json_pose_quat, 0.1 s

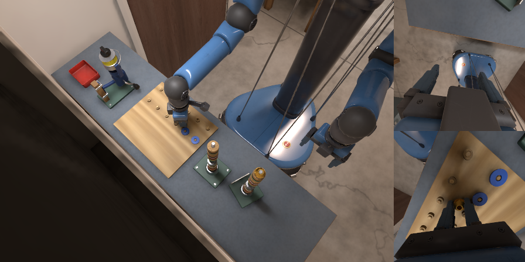R 523 -195 26, 0 0 -100, 71 70 0, 25. L 338 240 125, 0 0 -100, 0 -100 0, 94. Base. Camera 759 162 892, -25 -30 -92, -70 72 -5
{"right": {"position": [0.523, -0.195, 0.026], "rotation": [0.001, -0.386, -0.922, 0.000], "gripper": 0.025}, "left": {"position": [0.338, 0.240, 0.125], "rotation": [0.000, -1.000, 0.000, 0.000], "gripper": 0.094}, "base": [0.000, 0.000, 0.000]}

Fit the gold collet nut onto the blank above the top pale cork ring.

{"right": {"position": [0.523, -0.195, 0.028], "gripper": 0.016}}
